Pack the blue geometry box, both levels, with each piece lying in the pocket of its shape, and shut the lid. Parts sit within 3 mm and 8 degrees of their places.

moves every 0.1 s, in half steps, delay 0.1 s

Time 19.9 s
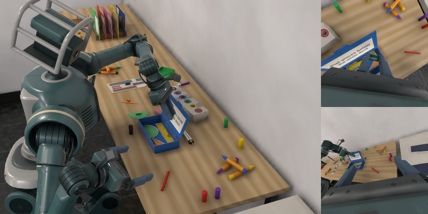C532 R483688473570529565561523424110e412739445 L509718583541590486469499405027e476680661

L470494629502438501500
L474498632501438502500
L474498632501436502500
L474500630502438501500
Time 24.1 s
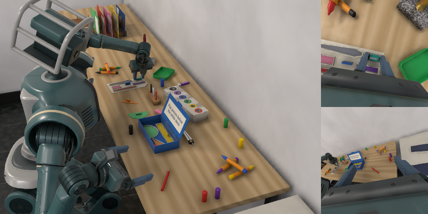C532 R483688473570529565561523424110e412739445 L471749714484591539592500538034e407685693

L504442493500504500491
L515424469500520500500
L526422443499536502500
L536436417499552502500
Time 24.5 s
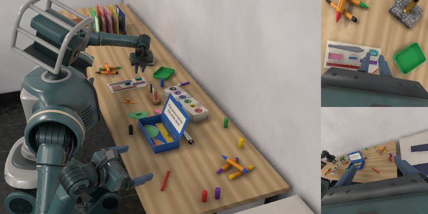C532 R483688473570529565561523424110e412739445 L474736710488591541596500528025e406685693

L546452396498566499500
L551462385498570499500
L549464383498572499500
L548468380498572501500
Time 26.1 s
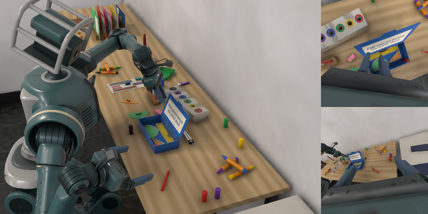C532 R483688473570529565561523424110e412739445 L504718605538592490473500404025e454680681

L514510375500570500500
L512516377498570499500
L508520376500572500500
L505526377500572500500
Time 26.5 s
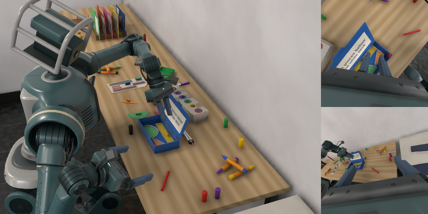C532 R483688473570529565560523424110e412739445 L506721578527592472427500431025e471682667

L501532376499570502500e556518412
L499538377499570502500
L498542381500570500500
L497544385501568498500
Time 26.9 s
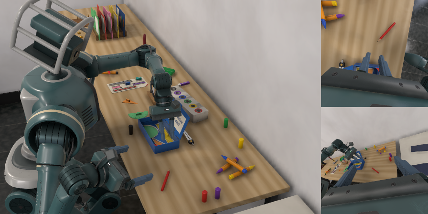C532 R483688473570529565560523424110e412739445 L506728551507593463402500479025e484686646

L497542393500562500500
L496532418500548500500
L498522448500532500500
L501512475499516498500
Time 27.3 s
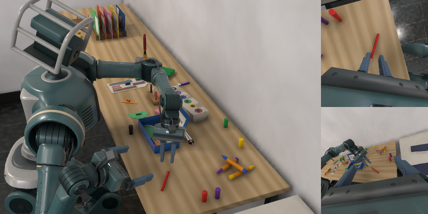C532 R483688473570529565560523424110e412739445 L505736530492593464402500521025e490691624

hold
L502500501500500500500
hold
hold
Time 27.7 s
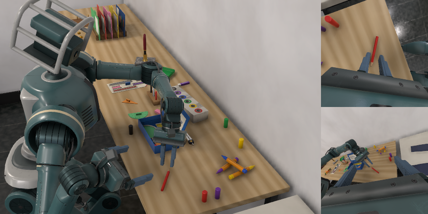C532 R483688473570529565561523424110e412739445 L505737528490593464403500526025e490692620

L498530491
L495560480
L494566478
L494550484
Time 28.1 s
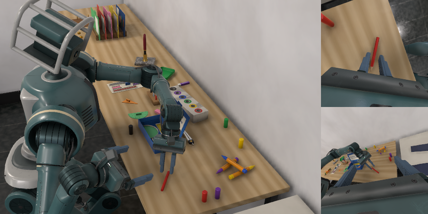C532 R483688473570529565561523424110e412739445 L504745525490593464403500525025e490696618

L498530493
hold
hold
L500500500500498500475
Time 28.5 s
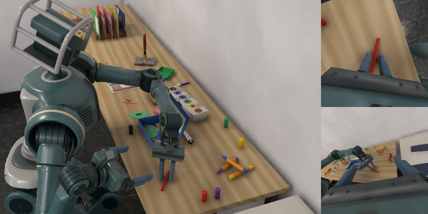C532 R483688473570529565561523424110e412739445 L504751524490593464403500525025e490699616

L500500500
L500500500500500500500
hold
hold
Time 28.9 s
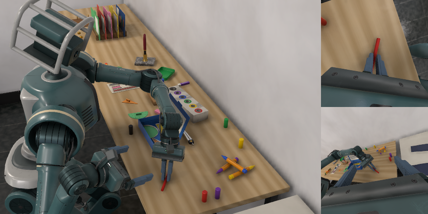C532 R483688473570529565561523424110e412739445 L504751524491593464403500525009e490699616

hold
L500494500
L500468500
L500442500
L500438500
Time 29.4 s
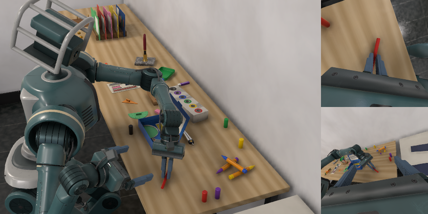C532 R483688473570529565561523424110e412739445 L504746524491593464403500525009e490698616

L500448500
L500470500
L500490500
hold
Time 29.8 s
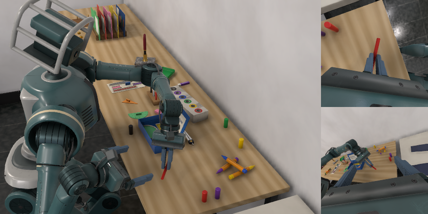C532 R483688473570529565561523424110e412739445 L504737524491593464403500525009e491692616

hold
L500470500
L500440500
L500436500
L500448500
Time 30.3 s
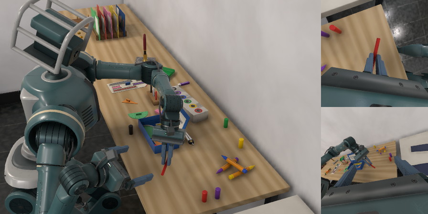C532 R483688473570529565561523424110e412739445 L504730524491593464403500525009e491689616

L500470500
hold
hold
hold
B499502502
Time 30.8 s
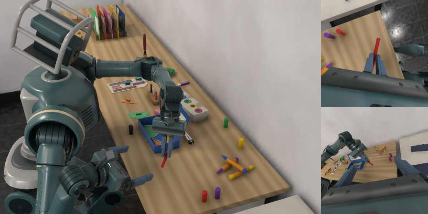C532 R483688473570529565561523424110e412739445 L504723524491593464403500525009e491685615

B497506509
L500498500 B495513518
B494520527
B492526534
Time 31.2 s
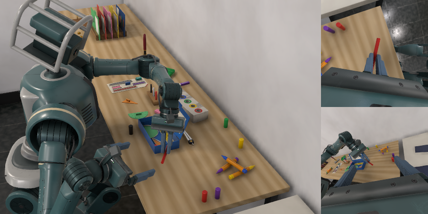C532 R485688480568529568563524426110e414739448 L504723531492593464402500521009e488685620

L499500502 B490530540
B488532544
B488532545
B488532545
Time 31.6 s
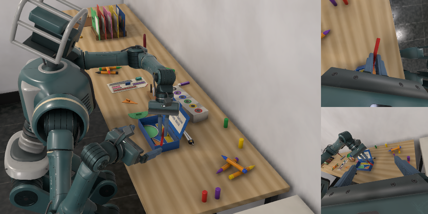C532 R489688504559529575572523435110e422739463 L501723557497593463400500509009e475685642

B489531542
B491527537
B493523531
B494517524
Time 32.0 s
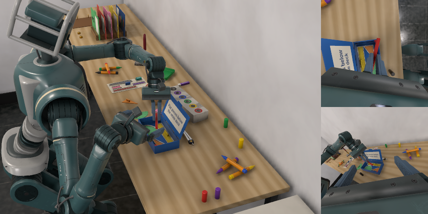C532 R489688528549529582580523444110e429739479 L495723582501593462400500497009e458685664

B496510515
hold
hold
hold
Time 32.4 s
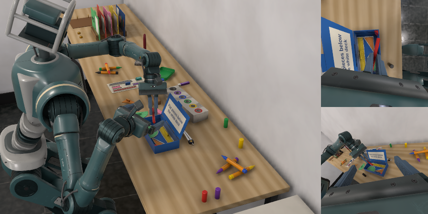C532 R489688535546529584582523447110e431739485 L493723589503593462400500493009e451685672

hold
hold
hold
L491504526500484500500
L481506559500468500500
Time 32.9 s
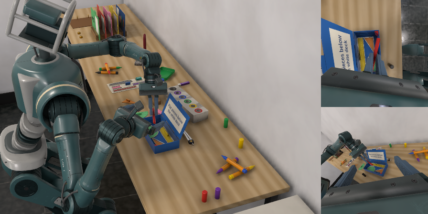C532 R489688534546529584581523447110e431739485 L493723589503593463400500493009e452685671

L473510590500452500500
L464512606499440502500
L461514618499436502500
L460514622500434500500
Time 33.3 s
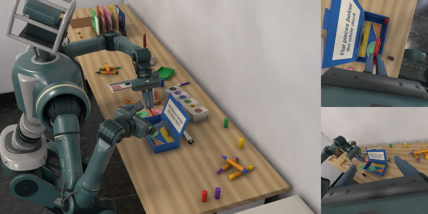C532 R489688535546529584582523447110e431739485 L487725606515593465409500460009e442685690

L460514622502434501500
L460514622501434502500
L459516626501432502500
L457516625501432502500
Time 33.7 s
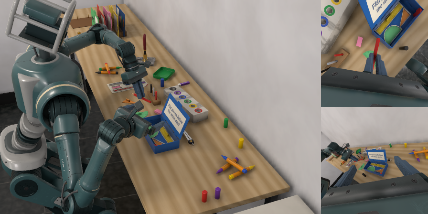C532 R489688534546529584582523447110e431739485 L478728633530593477439500421009e424686710

L457516623499434502500
L457518625500434500500e396498539
L457520625502434501500
L458520621502434501500
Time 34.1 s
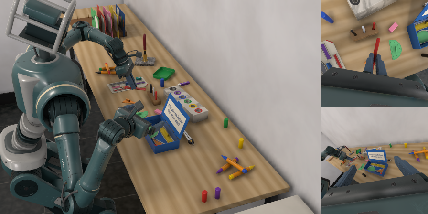C532 R489688535546529584582523447110e431739485 L469732660537593494486499401009e400686721

L457528617502436501500
L461534603502444501500
L475540566500464500500
L490542528500484500500
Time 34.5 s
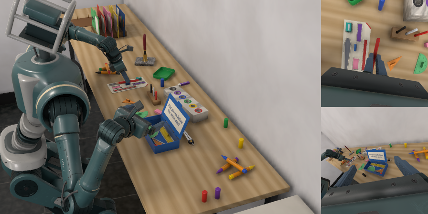C532 R489688535546529584582523447110e431739485 L459737685536593512532500405009e381688725

L497526510
L499508502
hold
hold
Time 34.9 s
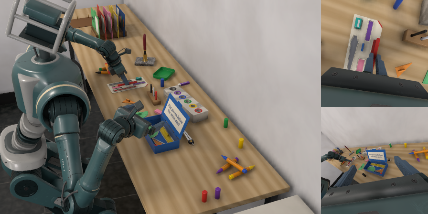C532 R489688535546529584581523447110e431739485 L458743689535593515539500408009e378689725

hold
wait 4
L498514506
L497526512
L497526510
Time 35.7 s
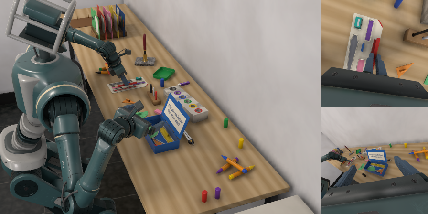C532 R489688535546529584581523447110e431739485 L458745690534593515539500408009e378690725

L499518502
L500514500
L500510500
L500506500
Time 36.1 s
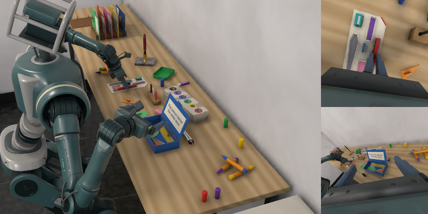C532 R489688535546529584581523447110e431739485 L458749691535593515539500408009e377691725

hold
L500502500499500502500
hold
hold
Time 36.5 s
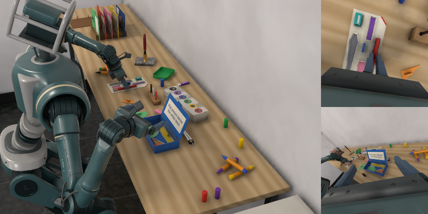C532 R489688535546529584581523447110e431739485 L458749691534593514539500408009e377691725

L500500500
L500498500500500500510
L500498500500500500507
hold
L500500500
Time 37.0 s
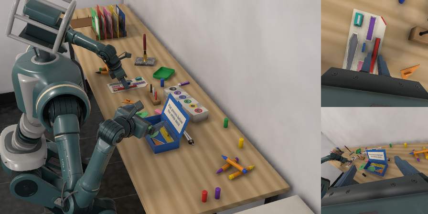C532 R489688535546529584581523447110e431739485 L458749691534593514539500408019e377691725

L500496500
L500474500
L501446498
L504424495500502500500e506474502
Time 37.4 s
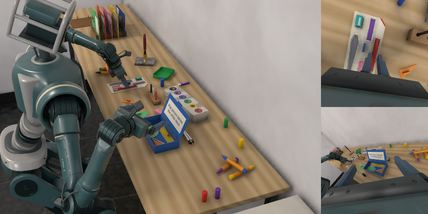C532 R489688535546529584581523447110e431739485 L457745691534593514539500408016e377690725

L510414486500508500519
L532428459499526502500
L553454430499544504500
L566478413500556506500
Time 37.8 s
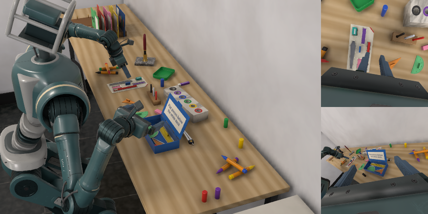C532 R489688535546529584581523447110e431739485 L462729684535593509526500403034e381685725

L571492403500562506500
L574500400499564504500e607496467
L571502401499562504500
L571504401501562504500
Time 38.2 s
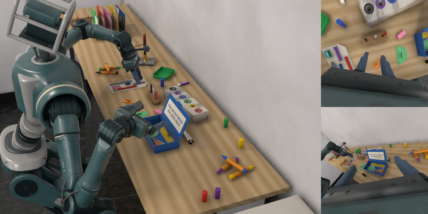C532 R489688535546529584581523447110e431739485 L478727663531595494479500402035e405685720

L569510403501562504500
L565520410501558504500
L557528421503552503500
L537536450502534501500
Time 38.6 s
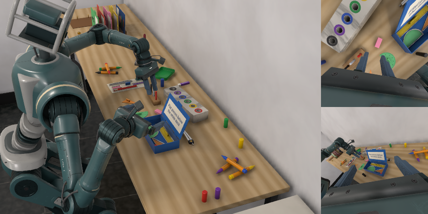C532 R489688535546529584581523447110e431739485 L493730642521596482438499421035e427686707

L517536478501516498500
L505524495
L500508500500500500500
hold
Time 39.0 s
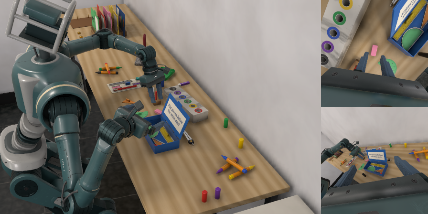C532 R489688535546529584581523447110e431739485 L496736637520596481429500429035e433689701

L499500502
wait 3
L499502502
hold
hold
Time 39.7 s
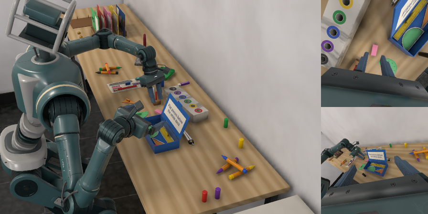C532 R489688535546529584581523447110e431739485 L496736638519596481430500429035e433689701

hold
L506530493
L514560485500498500500
L514564485
L511550491
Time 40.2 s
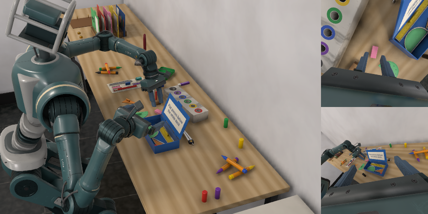C532 R489688535546529584581523447110e431739485 L497743636519596481430500429035e434692700

L504530495
hold
hold
L500498500500500500465
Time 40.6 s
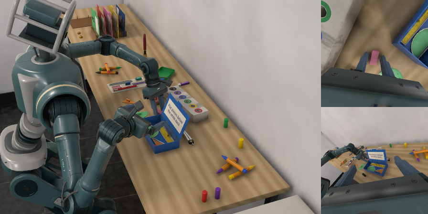C532 R489688535546529584581523447110e431739485 L499750635519596481430500428035e435696698

hold
hold
L500500500
hold
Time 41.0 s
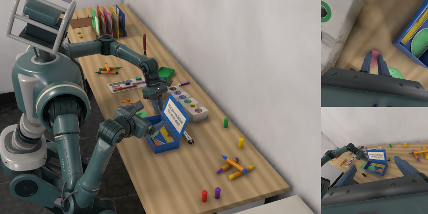C532 R489688535546529584581523447110e431739485 L499750635519596481430500428019e435696698

hold
L500496500
L500470500
L500442500
L500434500e504462501
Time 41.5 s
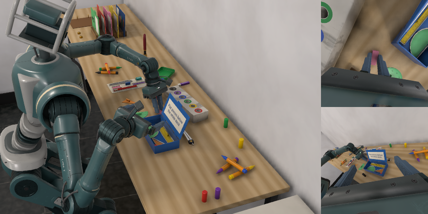C532 R489688535546529584581523447110e431739485 L499747635519596481430500428018e435695698

L500448500e502468501
L500470500
L500490500
hold
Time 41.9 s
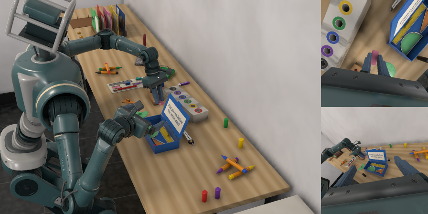C532 R489688535546529584582523447110e430739486 L499736635520596481430500428018e436688699

hold
L473494513500488500500
L442488529500474500500
L416484549500460500500
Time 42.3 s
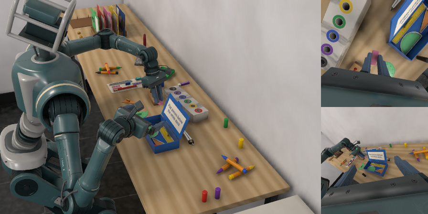C532 R489688534546529584581523447110e430739486 L497736636520596482433500426018e434688700

L399482565500450500500
L393486578499446502500
L395490587499444502500
L403496595499444502500
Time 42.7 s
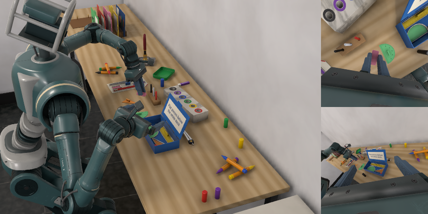C532 R489688535546529584582523447110e430739486 L476732649526596489462500407018e416686714

L409500603501442502500
L416508609501442502500
L427514614499444502500
L439524616499448502500
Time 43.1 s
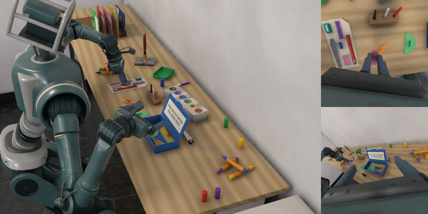C532 R489688535546529584582523447110e430739486 L456732671528596501505500400018e388686724

L451534609502454501500
L469542572502470501500
L487542532
L497528510500496500500
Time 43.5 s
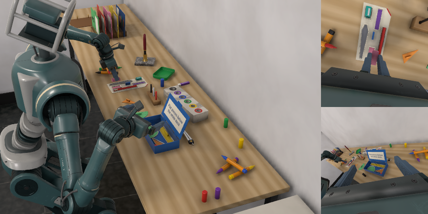C532 R489688535546529584582523447110e430739486 L445739693526596509537499407018e366686724

L499510502500498500500
hold
hold
hold
hold
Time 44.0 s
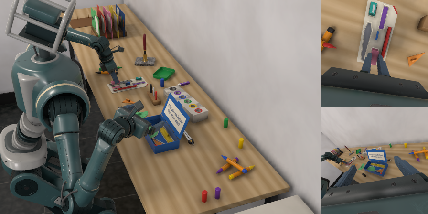C532 R489688535546529584581523447110e430739486 L445743694525596510538500408018e365687724

hold
L502498499
hold
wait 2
L499516502
